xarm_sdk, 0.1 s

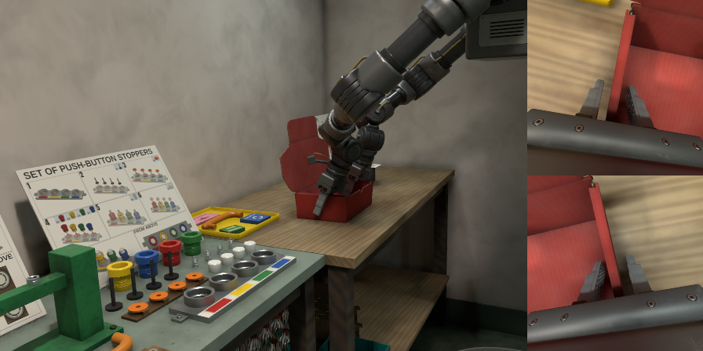R 544 -115 774, 40 -8 -92, 0 -100 8, 34. L 544 125 774, 40 8 -91, -1 -100 -9, 34. Base. Camera -70 1464 1160, 51 -84 -18, -86 -51 -5
right.set_servo_cartesian([543.6, -115.0, 774.5, 174.8, -23.2, 2.0])
right.set_gripper_position(262)
left.set_servo_cartesian([543.9, 124.6, 773.7, -174.4, -23.2, -2.8])
left.set_gripper_position(264)
base.move(0.0, 0.0, 0.0)

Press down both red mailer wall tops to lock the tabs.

right.set_servo_cartesian([552.8, -114.9, 766.3, 174.6, -23.7, 2.0])
left.set_servo_cartesian([553.0, 125.2, 765.6, -174.5, -23.7, -2.7])
base.move(-0.1, 0.0, 0.0)
